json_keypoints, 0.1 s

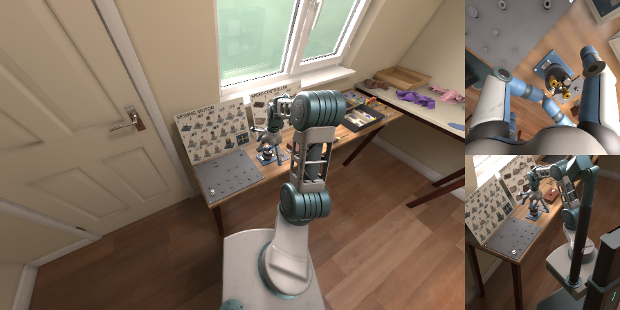R 586 -44 850, 0 -3 -100, 45 -89 3, 6, tips 0 -12 128, 98 0 155, 0 12 128, -101 0 155. Base. Head -1 50. Camera 17 162 1497, 64 -1 -77, -1 -100 0
{"arm": {"points": [585.7, -39.5, 969.6, 579.9, -32.2, 849.3, 591.5, -55.0, 850.1], "thumb": [0.0, -12.4, 127.8], "index": [98.0, 0.0, 155.4], "middle": [0.0, 12.1, 128.1], "ring": [-100.7, 0.0, 154.7]}, "base": [0.0, 0.0, 0.000], "head": [-0.011, 0.874]}

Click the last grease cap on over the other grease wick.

{"arm": {"points": [599.6, -56.7, 962.5, 596.1, -53.0, 842.2, 605.1, -70.8, 843.0], "thumb": [0.0, -7.4, 123.6], "index": [98.5, 0.0, 155.1], "middle": [0.0, 3.3, 120.2], "ring": [-100.3, 0.0, 154.9]}, "base": [0.2, 0.0, 0.000]}
